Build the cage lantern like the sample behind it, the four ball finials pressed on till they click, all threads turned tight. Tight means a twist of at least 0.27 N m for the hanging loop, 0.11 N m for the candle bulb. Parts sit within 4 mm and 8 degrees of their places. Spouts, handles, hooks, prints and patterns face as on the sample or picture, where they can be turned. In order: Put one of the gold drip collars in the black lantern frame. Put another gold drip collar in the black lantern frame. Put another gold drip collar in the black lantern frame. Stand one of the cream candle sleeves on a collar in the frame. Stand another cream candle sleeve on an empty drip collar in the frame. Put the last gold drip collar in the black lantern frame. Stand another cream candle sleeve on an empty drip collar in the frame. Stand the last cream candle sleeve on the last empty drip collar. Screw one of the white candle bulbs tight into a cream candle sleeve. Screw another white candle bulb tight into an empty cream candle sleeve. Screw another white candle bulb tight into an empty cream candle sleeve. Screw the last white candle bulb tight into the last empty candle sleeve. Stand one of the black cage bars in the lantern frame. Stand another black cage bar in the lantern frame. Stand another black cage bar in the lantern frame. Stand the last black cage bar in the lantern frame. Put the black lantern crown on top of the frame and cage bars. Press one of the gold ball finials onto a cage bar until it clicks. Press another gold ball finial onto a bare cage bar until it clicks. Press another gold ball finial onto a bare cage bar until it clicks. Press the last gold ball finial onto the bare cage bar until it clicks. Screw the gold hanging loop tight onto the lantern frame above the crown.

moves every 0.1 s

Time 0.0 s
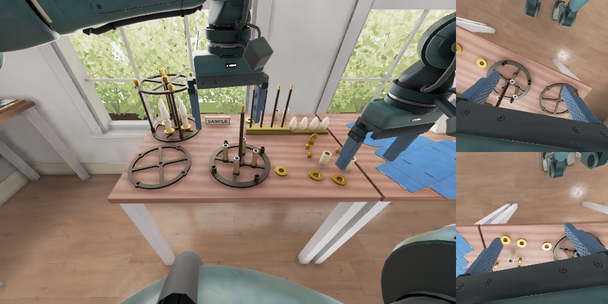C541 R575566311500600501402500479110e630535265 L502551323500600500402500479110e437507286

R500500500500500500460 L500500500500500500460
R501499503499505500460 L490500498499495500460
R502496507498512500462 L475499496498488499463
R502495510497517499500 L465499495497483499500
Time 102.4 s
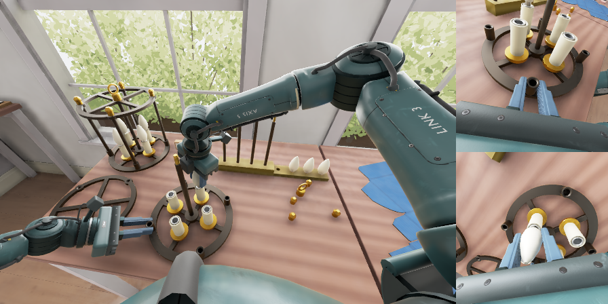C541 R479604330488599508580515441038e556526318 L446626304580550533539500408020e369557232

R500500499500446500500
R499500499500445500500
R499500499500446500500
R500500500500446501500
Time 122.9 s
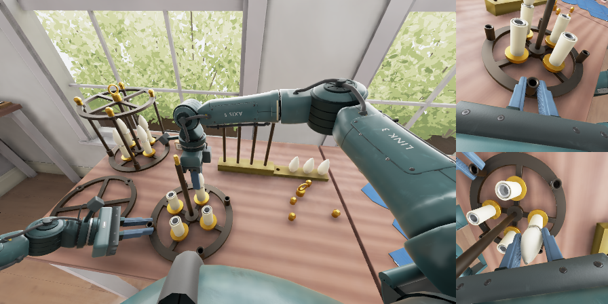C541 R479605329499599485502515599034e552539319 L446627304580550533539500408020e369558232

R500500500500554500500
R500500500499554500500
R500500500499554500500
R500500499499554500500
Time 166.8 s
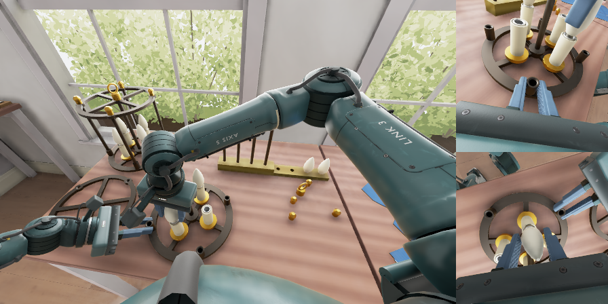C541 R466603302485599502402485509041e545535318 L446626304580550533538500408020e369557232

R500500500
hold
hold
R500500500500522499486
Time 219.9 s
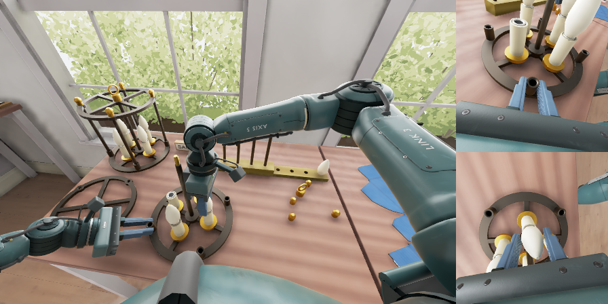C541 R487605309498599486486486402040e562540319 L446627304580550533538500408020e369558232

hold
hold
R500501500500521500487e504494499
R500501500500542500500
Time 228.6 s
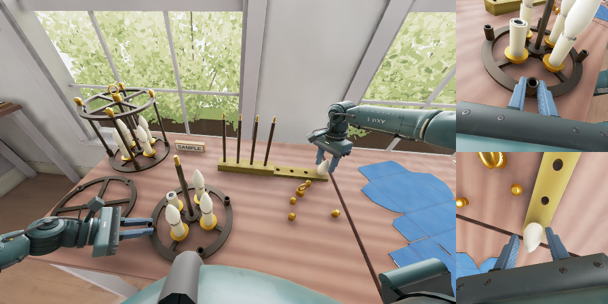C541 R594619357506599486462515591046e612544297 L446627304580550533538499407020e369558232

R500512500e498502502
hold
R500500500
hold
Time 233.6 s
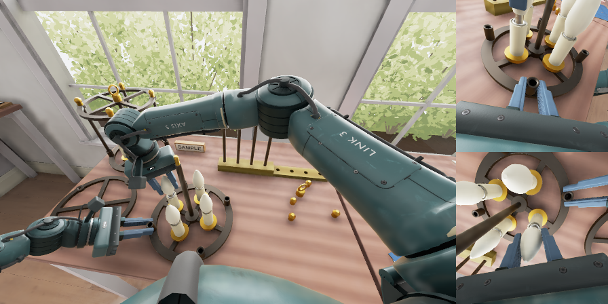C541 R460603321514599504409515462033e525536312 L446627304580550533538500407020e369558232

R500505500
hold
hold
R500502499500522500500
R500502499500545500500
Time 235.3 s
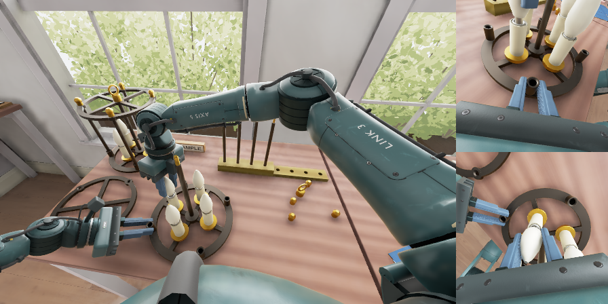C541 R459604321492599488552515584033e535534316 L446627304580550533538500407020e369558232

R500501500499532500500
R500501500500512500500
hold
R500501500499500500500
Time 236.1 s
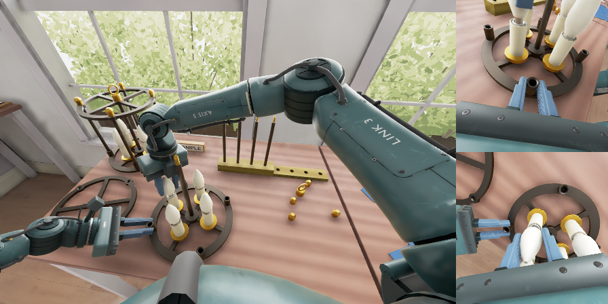C541 R459604321491599489565515574039e535532316 L446627304580550533538499407020e369558232

R500500500500446500500
R500499500500445500500
R500499500500445500500
R501500500500446500500
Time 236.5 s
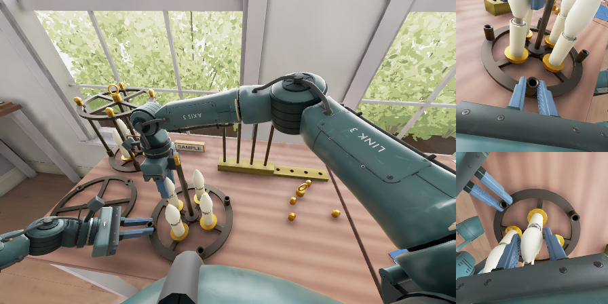C541 R459604321501599485493515599041e530536315 L446627304580550533538499407020e369558232

R501500500500445500500
R500500501500445500500
R500500500499445500500
R501500500500446500500
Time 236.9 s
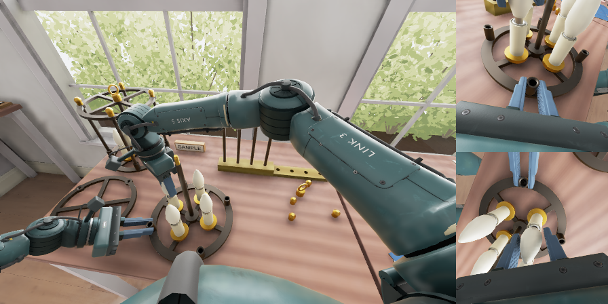C541 R459604321510599489430515570041e526538313 L446627304580550533538499407020e369558232

R501500501500446500500
R500500501500446500500e497494498
R500500501500445500500
R500500501500449500500
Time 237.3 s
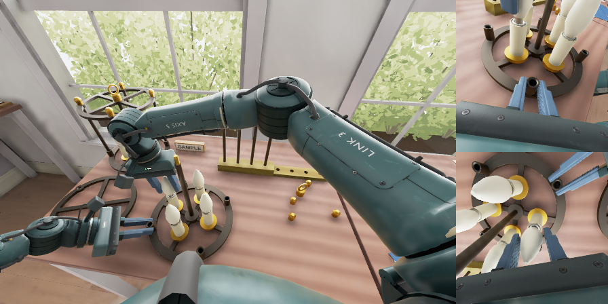C541 R460604321514599500401514499041e525536312 L446627304580550533538499407020e369558232

R500500500499468500500
R500500500499488500500
hold
hold
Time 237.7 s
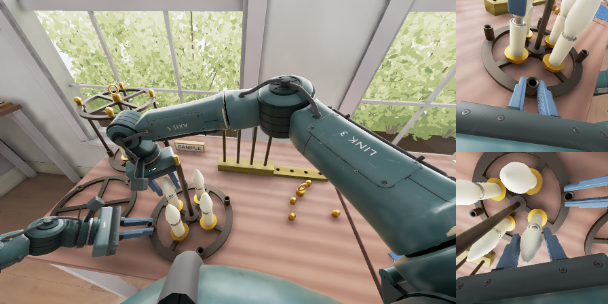C541 R460604322513599505409514461041e525536313 L446627304580550533538499407020e369558232

R500500500500523500486
R500500500500545500500
R500500499500554500500
R500501499501554500500
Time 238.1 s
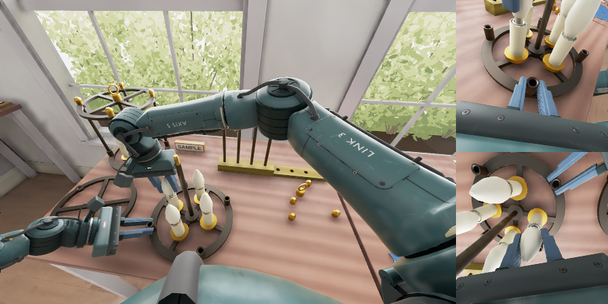C541 R460604321514599497402514512033e525537313 L446627304580550533538499407020e369558232

R499501499500554500500
R499501499500555500500
R499501499500555500500
R499501499500554500500
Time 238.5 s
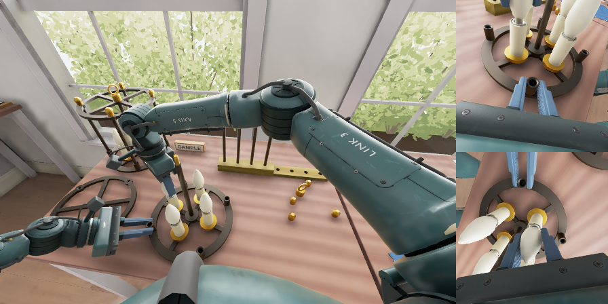C541 R459604321508599488440515579032e527538314 L446627304580550533538499407020e369558232

R499501499500555500500
R499501499500555500500e512493504
R499501500499555499500
R499501500499554499500
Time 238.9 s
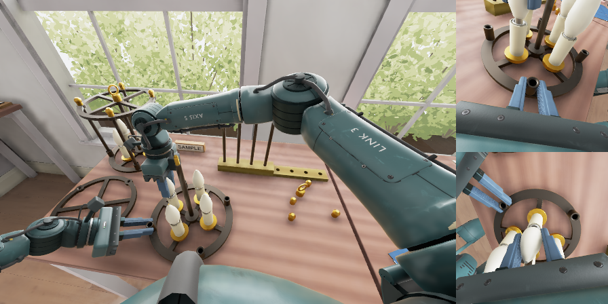C541 R459604321497599486515515598032e532536315 L446627304580550533538499407020e369558232

R499501500499554500500
R500501500499551500500
R500501500499533500500
hold
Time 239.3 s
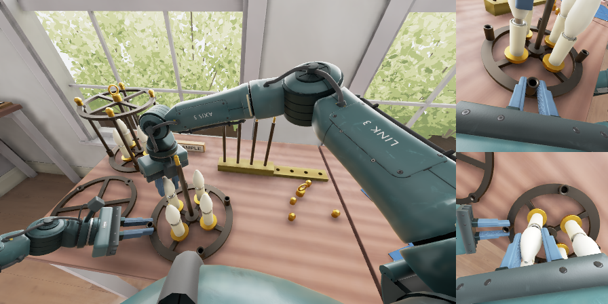C541 R459604321489599490571515569032e536532316 L446627304580550533538499407020e369558232

hold
hold
R500501499499478500510
R500501499500455500508
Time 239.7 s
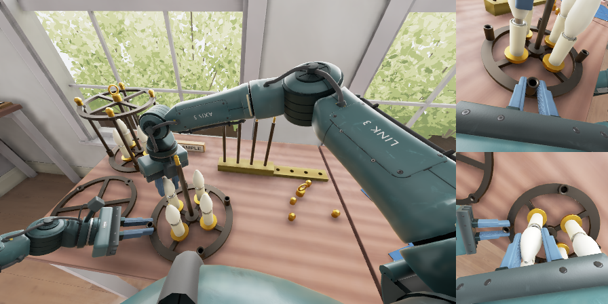C541 R459604321490599489566514574033e536533316 L446627304580550533538499407020e369558232

R500501499500446500500
R501499500500446500500
R501499500499446500500
R501500501500446500500
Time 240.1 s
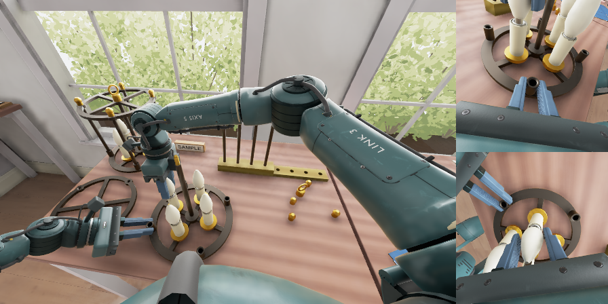C541 R459604321501599485493515599040e531537315 L446627304580550533538499407020e369558232

R500500500500445500500e486502495
R500500500500445500500
R500500501500446500500
R501500501500446500500
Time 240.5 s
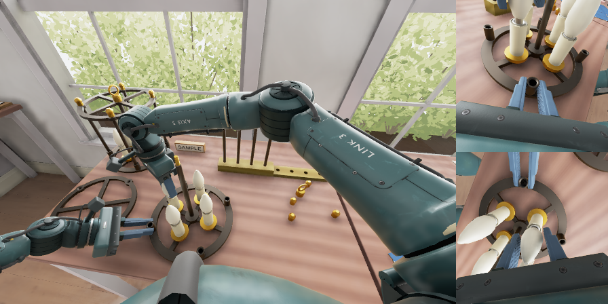C541 R459605321511599490424515563040e526539313 L446627304580550533538499407020e369558232

R501500501500445500500
R500500501500445500500
R500500501500446500500
R500500501500450500500
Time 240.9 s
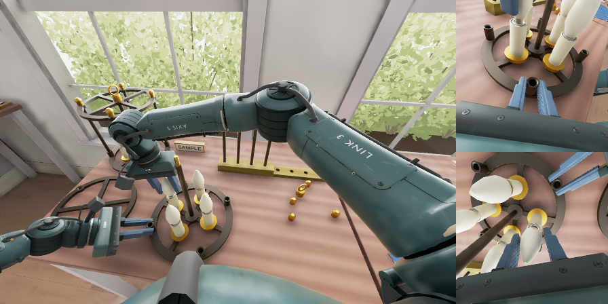C541 R460605322514599501402514489040e525538313 L446627304580550533538499407020e369558232

R500500500500468500500
R500500500499488500500
hold
R500500500500500500500
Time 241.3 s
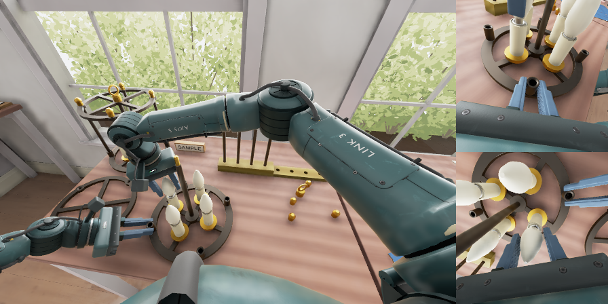C541 R460605322513599505409514462040e526538313 L446627304580550533538499407020e369558232

hold
R500500500500504500486
R500500500500523500500
R500500499500543500500e495498498
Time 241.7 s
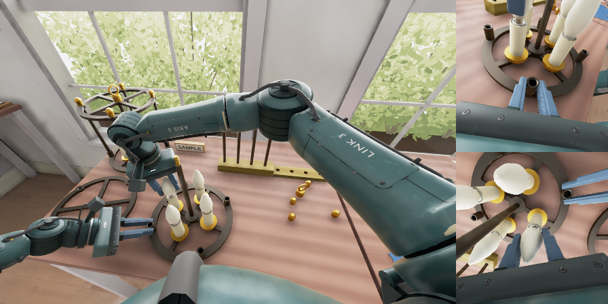C541 R460605322513599504407514467035e525538313 L446627304580550533538499407020e369558232

R500500499500552500500
R500500499500554500500
R500500499500554500500
R499500499500554500500
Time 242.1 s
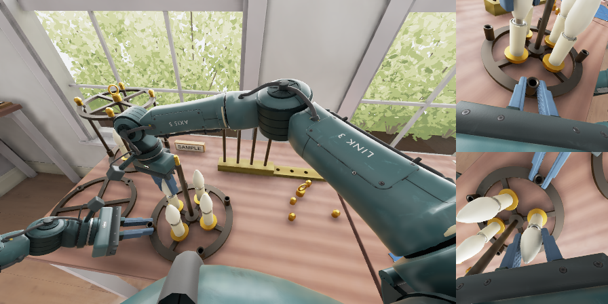C541 R460604321513599493410514541033e525538313 L446627303580550533538499407020e369558232

R499500499500555500500
R499500499500554500500
R499500499500554500500
R499500500500554500500
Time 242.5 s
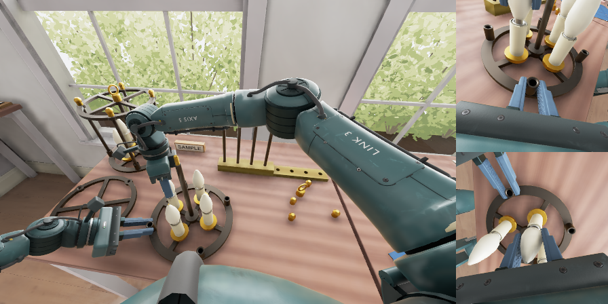C541 R459604321503599486476515596033e530538315 L446627303580550533538499407020e369558232

R500500500500554500500
R500500500500554499500
R500500500499554499500e510489502
R500501500499550500500
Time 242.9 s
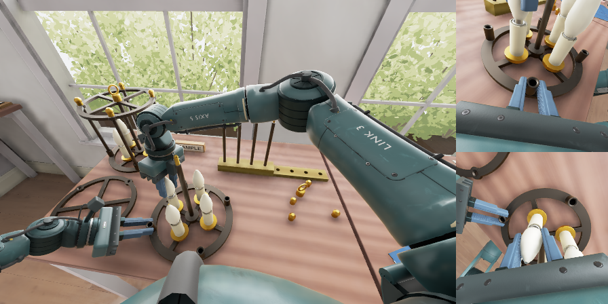C541 R459605321492599488552515584033e535535316 L446627303580550533538499407020e369558232

R500500500499532500500
R500500499499513500500
hold
hold
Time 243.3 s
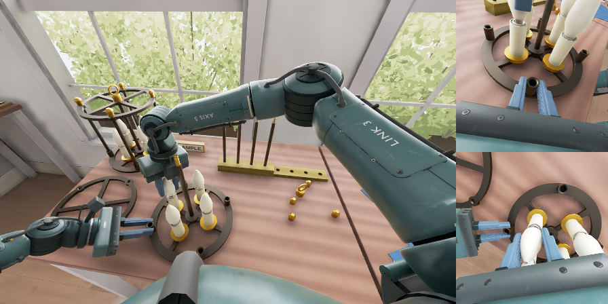C541 R459605321489599491574515565033e536533316 L446627303580550533538499407020e369558232

R501500499499477500510
R501500499499455500507
R500500499500446500500
R500500500500445500500
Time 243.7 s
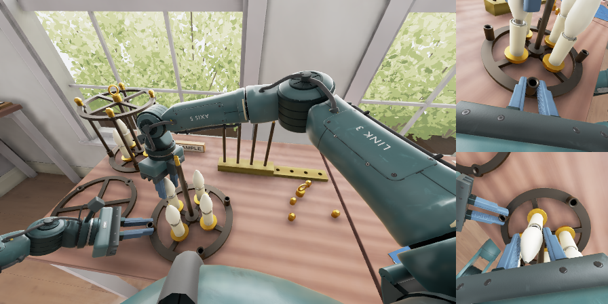C541 R459605321494599486541515590040e534536316 L446627304580550533538499407020e369558232

R501500500500446500500
R501500500500445500500
R500500500500445500500
R500500501500445500500
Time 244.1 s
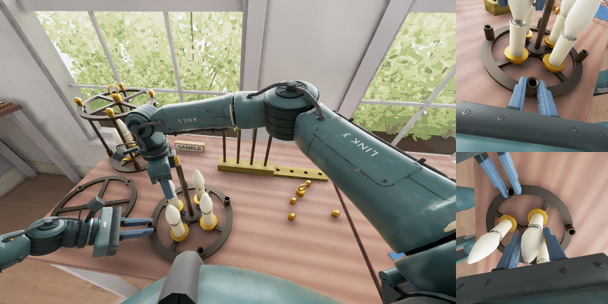C541 R459605321506599487455515588040e528539314 L446627304580550533538499407020e369558232

R501500501500445500500
R501500501500445500500e492495496
R500500500500446500500
R500500501500446500500
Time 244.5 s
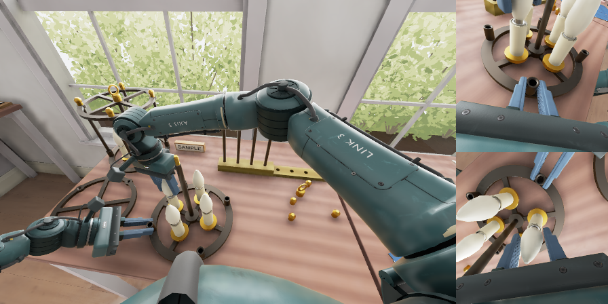C541 R460605321513599494409515538040e525538313 L446627304580550533538499407020e369558232

R500500501500445500500
R500500501500449500500
R500500500500468500500
hold
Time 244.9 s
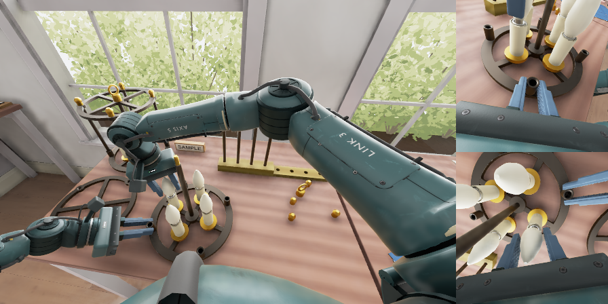C541 R460605322513599505408514463040e525537313 L446627304580550533538499407020e369558232

hold
hold
R500500500500522500487
R500500500500545500500
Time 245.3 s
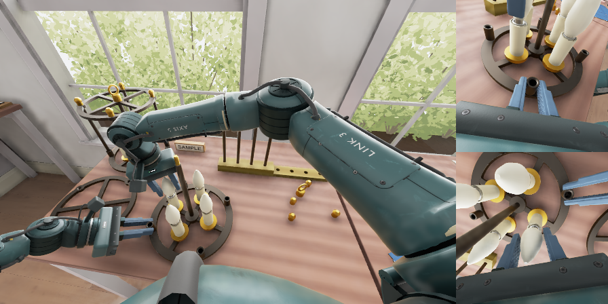C541 R460605322514599504405514473037e525537313 L446627304580550533538499407020e369558232

R500500499500554500500
R500500499500554500500
R500500499500554500500
R499500499500554500500
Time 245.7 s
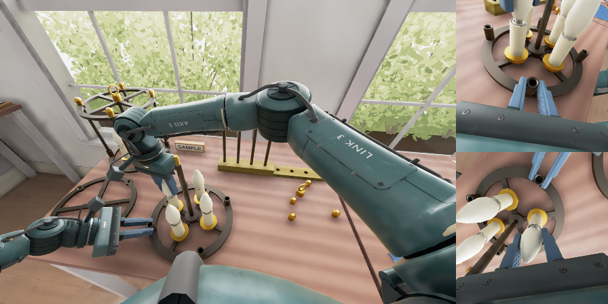C541 R460605321513599493410515541033e525539313 L446627303580550533538499407020e369558232

R499500499500554500500
R499500499500554500500
R499500499500554500500e512494504
R499500499500554500500
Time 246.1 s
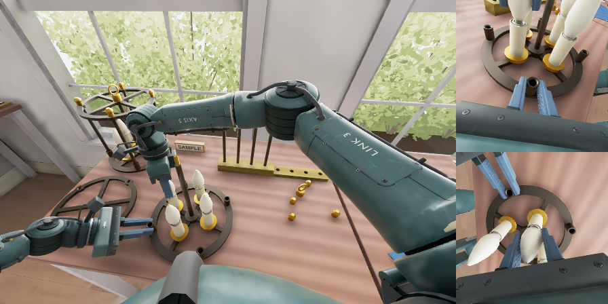C541 R459605321503599485476515596033e529538315 L446627303580550533538499407020e369558232

R500500500500554500500
R500500500500555500500
R500501500500554499500
R500501500499550499500
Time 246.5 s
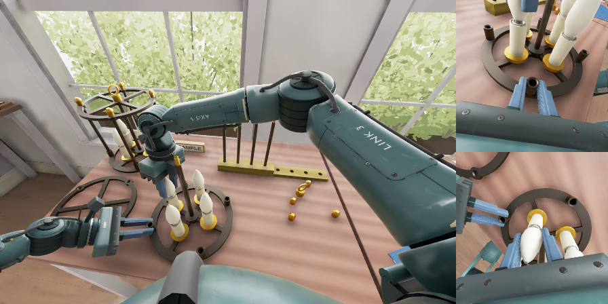C541 R459605321493599487544515589033e535535316 L446627303580550533538499407020e369558232

R500500500499532500500
R500500499499512500500
hold
hold
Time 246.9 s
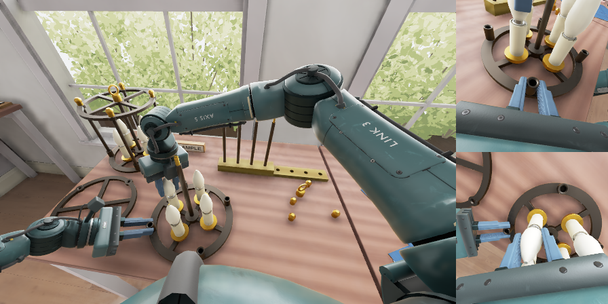C541 R459605321489599490574515565033e537533316 L446627303580550533538499407020e369558232

R501500499500477500510
R501500499500455500507
R500500500499446500500
R500500500499445500500
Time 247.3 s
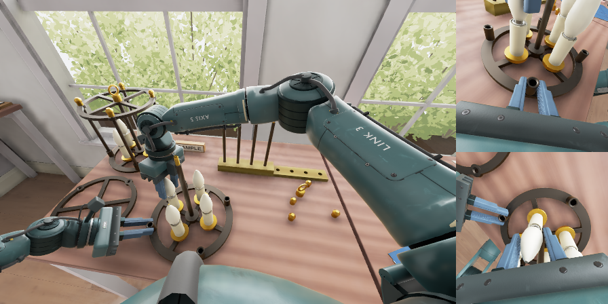C541 R459605321495599486532515594040e534537316 L446627304580550533538499407020e369558232

R501500500500445500500
R501500500501445500500
R500500500500445500500e486499494
R500500501500446500500
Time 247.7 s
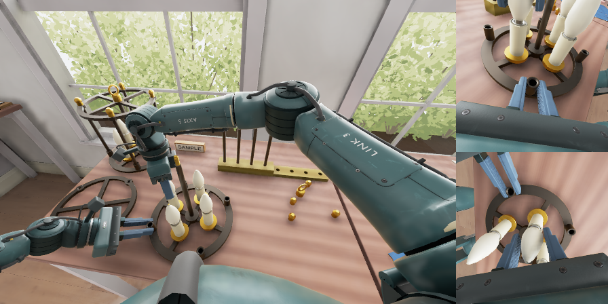C541 R459605321505599486464515592040e528539314 L446627304580550533538499407020e369558232

R500499501500446500500
R501499501500445500500
R501500500500445500500
R500501500500446500500
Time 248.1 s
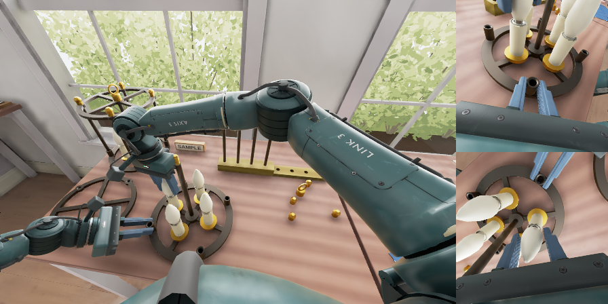C541 R460604321514599495405515529040e525538313 L446627304580550533538499407020e369558232

R500500501500446500500
R500500501500449500500
R500500500500468500500
R500500500500488500500
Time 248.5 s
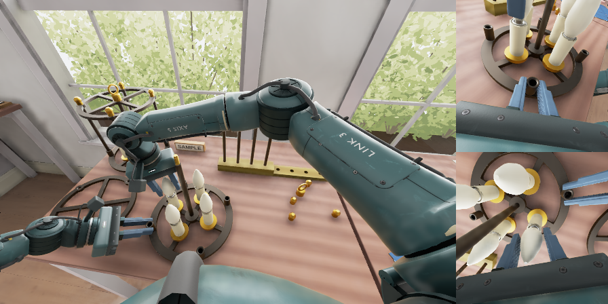C541 R460604321513599505407514466040e525537313 L446627304580550533538499407020e369558232

hold
hold
R500501500500523500487
R500501500500545500500
